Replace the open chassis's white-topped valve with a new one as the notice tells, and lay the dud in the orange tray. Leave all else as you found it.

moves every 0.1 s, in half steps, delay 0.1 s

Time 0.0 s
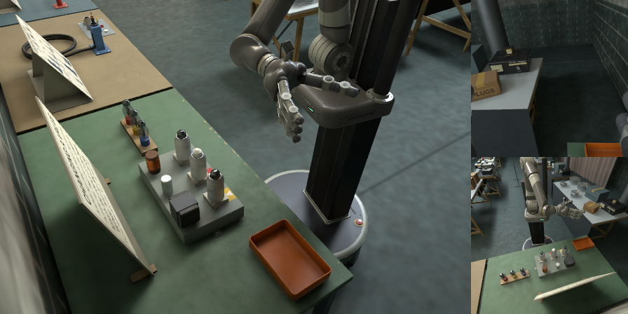C543 R553620429561513422421515441152t500408676i530590678m500590678r470590678e569549535

hold
B495500500
B481500500
B467500500
B461500500
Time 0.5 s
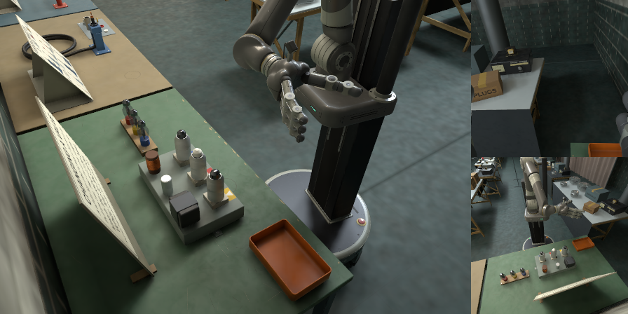C543 R556621430561513422421515441152t500408676i530590678m500590678r470590678e572549536

B465500500
B479500500
hold
hold
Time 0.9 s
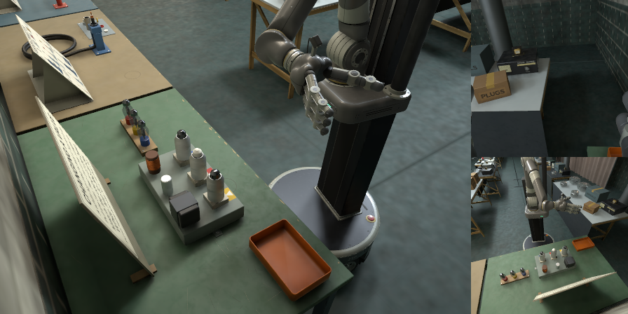C543 R571620436560514421420515441152t500408676i530590678m500590678r470590678e585549541

hold
hold
R491504505499502508500t500504500i500496500m500496500r500496500
R477512508498504519500t500512500i500488500m500488500r500488500
